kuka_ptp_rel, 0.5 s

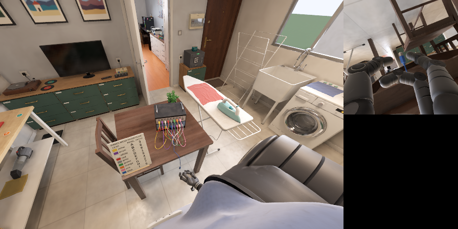R joints -5 43 -74 75 56 -3 -4, 446 -385 560, 91 7 -42, 14 88 45, 6, tips 0 -30 170, 15 23 178, -15 -25 119. Torso joints 918. Base. Camera 121 -53 1738, 61 -39 -69, -54 -84 0

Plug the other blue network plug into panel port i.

PTP_REL {A1 1.33, A2 5.91, A3 2.14, A4 11.28, A5 -15.70, A6 -14.81, A7 6.70}
GRIP(6.3)
